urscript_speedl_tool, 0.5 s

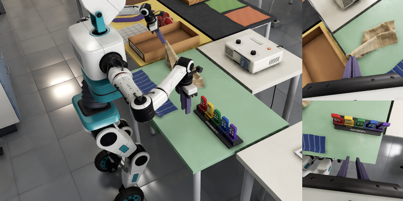R 75 1057 1157, 0 100 0, 45 0 -89, 26. L -15 1098 1882, 37 93 5, 0 5 -100, 2. Base. Camera 1999, -6 65 76, 100 9 0

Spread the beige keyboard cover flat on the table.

speedl(in_tool([0.000, 0.000, 0.000, 0.00, 0.00, 0.00]), a=5) # right
rq_move(203) # right
speedl(in_tool([0.000, 0.002, 0.001, 0.00, 0.00, 0.00]), a=5) # left
rq_move(255) # left
set_base([0.000, 0.000, 0.000])
